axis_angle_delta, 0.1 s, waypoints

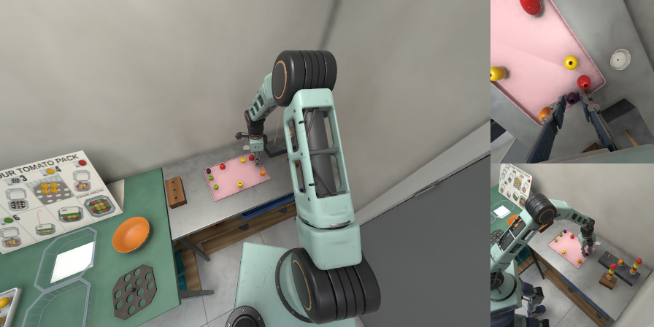R 540 158 37, 1 -9 -100, 98 18 0, 34. Camera -6 145 716, 60 8 -79, 14 -99 0

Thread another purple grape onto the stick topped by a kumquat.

position: 0.0 0.0 0.0; gripper: 2.0
